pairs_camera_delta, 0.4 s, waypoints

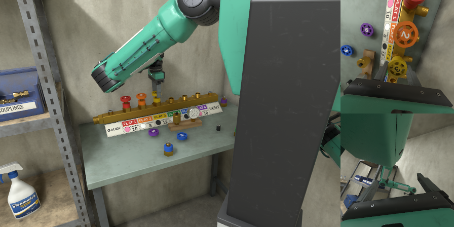R 332 -57 714, -77 -64 -1, 57 -69 44, 110. L -71 -105 1235, 2 90 45, -41 -40 82, 49. Base. Camera 609, -2 -89 -45

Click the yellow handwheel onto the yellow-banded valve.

R: position x=+0 y=+0 z=+0 rotation rx=+0.0 ry=+0.0 rz=-0.1 | L: position x=+0 y=+0 z=+0 rotation rx=+0.1 ry=+0.0 rz=+0.0 grip=+15 | base forward=+0 left=+0 turn_left=+0.0
